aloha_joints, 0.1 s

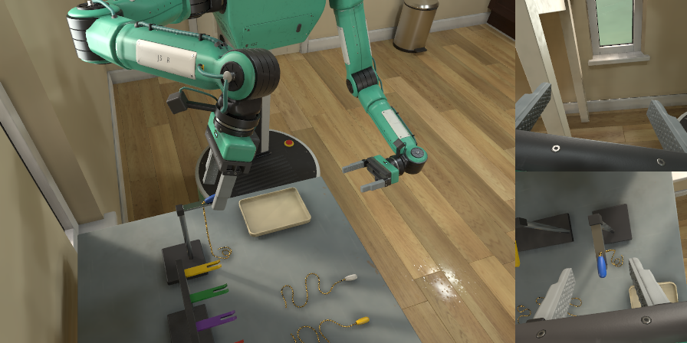R joints 104 43 -94 74 76 -102 125, 719 -412 1044, 10 -36 -93, -98 11 -15, 62. L joints 13 14 -12 72 101 -89 66, 515 100 651, -11 -99 -9, -96 13 -27, 110. Torso joints 559. Camera 1147 -529 1539, -63 29 -72, 41 91 0
[0.220, 0.247, -0.213, 1.249, 1.771, -1.549, 1.154, 1.00, 1.809, 0.750, -1.649, 1.291, 1.331, -1.785, 2.188, 0.56, 0.559]

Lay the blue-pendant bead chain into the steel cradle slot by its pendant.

[0.220, 0.247, -0.213, 1.250, 1.771, -1.549, 1.154, 1.00, 1.833, 0.753, -1.625, 1.322, 1.331, -1.801, 2.217, 0.77, 0.559]
